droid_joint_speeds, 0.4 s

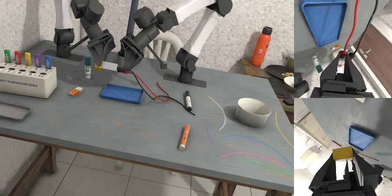R joints 49 -12 135 5 84 -60, 326 -18 112, 43 67 -61, -75 -11 -65, 50. L joints 53 -25 144 9 100 -47, 300 82 107, 60 -51 -61, 75 12 65, 17. Camera 1227 308 550, -86 -13 -50, -21 97 12

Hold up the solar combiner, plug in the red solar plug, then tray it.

[0.01, -0.02, 0.09, -0.09, 0.02, 0.07, 0.47, 0.03, 0.01, 0.02, -0.03, 0.03, 0.06, 0.91]
